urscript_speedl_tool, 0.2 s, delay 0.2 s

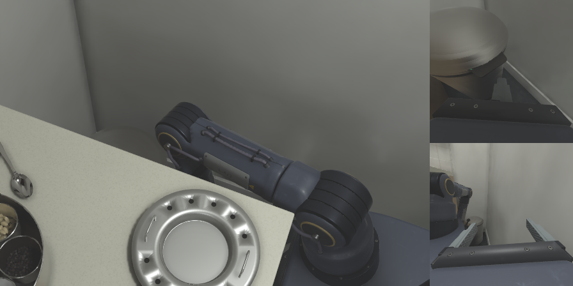R 645 955 487, -77 7 63, 61 -21 77, 110. L 35 1418 629, -34 64 68, 90 2 44, 0. Camera 1746, 8 87 48, 100 -10 0

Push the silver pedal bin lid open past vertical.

speedl(in_tool([0.000, 0.000, 0.000, 0.00, 0.00, 0.00]), a=5) # right
rq_move(0) # right
speedl(in_tool([0.034, -0.021, 0.000, 0.00, 0.00, 0.00]), a=5) # left
rq_move(254) # left
